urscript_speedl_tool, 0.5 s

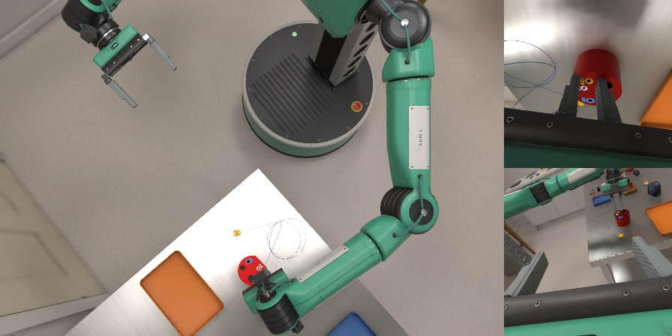R -221 962 382, 67 28 -68, -74 18 -65, 110. L 25 1205 -40, -14 94 31, -86 5 -51, 21. Camera 2121, 0 98 20, 100 0 0

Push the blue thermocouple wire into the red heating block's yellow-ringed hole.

speedl(in_tool([0.000, 0.000, 0.000, 0.00, 0.00, 0.00]), a=5) # right
rq_move(0) # right
speedl(in_tool([0.004, -0.001, -0.003, 0.00, 0.00, 0.00]), a=5) # left
rq_move(148) # left
